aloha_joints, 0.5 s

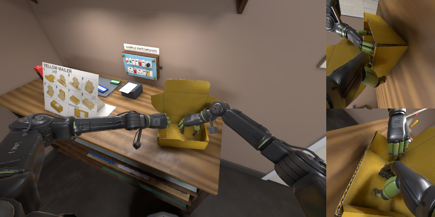R joints 60 22 -68 69 88 -62 -51, 530 -35 17, 1 0 -100, 8 100 0, 46, tips 15 16 124, 21 77 125, 4 78 125, -13 78 121, -27 80 109. L joints 64 47 -91 103 32 -27 -12, 545 123 39, 67 10 -73, -15 99 -1, 34, tips 15 -31 125, 21 -81 126, 4 -78 126, -12 -71 121, -28 -62 110. Torso joints 454. Base. Head 12 43. Camera 101 17 588, 71 15 -69, 20 -98 0
[1.124, 0.827, -1.580, 1.802, 0.561, -0.478, -0.214, 0.35, 0.015, -0.031, 0.125, 0.021, -0.081, 0.126, 0.004, -0.078, 0.126, -0.012, -0.071, 0.121, -0.028, -0.062, 0.110, 1.048, 0.389, -1.183, 1.207, 1.541, -1.090, -0.890, 0.48, 0.015, 0.016, 0.124, 0.021, 0.077, 0.125, 0.004, 0.078, 0.125, -0.013, 0.078, 0.121, -0.027, 0.080, 0.109, 0.454, 0.000, 0.000, 0.000, 0.202, 0.759]

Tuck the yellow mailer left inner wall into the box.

[1.014, 0.812, -1.493, 1.815, 0.352, -0.541, -0.140, 0.28, 0.015, -0.038, 0.125, 0.021, -0.080, 0.126, 0.004, -0.078, 0.126, -0.012, -0.070, 0.122, -0.028, -0.061, 0.110, 1.023, 0.390, -1.179, 1.189, 1.553, -1.074, -0.925, 0.49, 0.014, 0.015, 0.124, 0.021, 0.077, 0.126, 0.004, 0.078, 0.125, -0.013, 0.078, 0.121, -0.027, 0.080, 0.109, 0.454, 0.000, 0.000, 0.000, 0.202, 0.759]
